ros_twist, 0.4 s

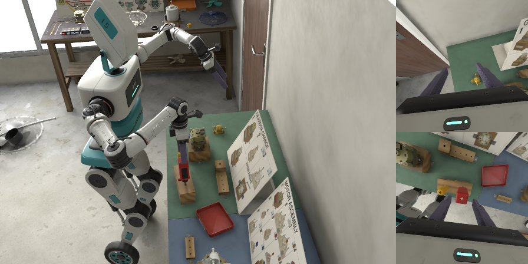R 418 -250 254, 0 0 -100, 38 -93 0, 66. L 524 318 279, 53 8 -85, 16 -99 0, 90. Base. Camera 777 -1525 1456, -17 76 -63, 98 18 -4

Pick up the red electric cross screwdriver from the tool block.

right_twist: {linear: {x: 0.000, y: 0.003, z: -0.101}, angular: {x: 0.00, y: 0.00, z: -0.02}}
right_gripper: {position: 0.066}
left_twist: {linear: {x: 0.000, y: 0.000, z: 0.000}, angular: {x: 0.00, y: 0.00, z: 0.00}}
left_gripper: {position: 0.090}
cmd_vel: {linear: {x: 0.000, y: 0.000}, angular: {z: 0.000}}
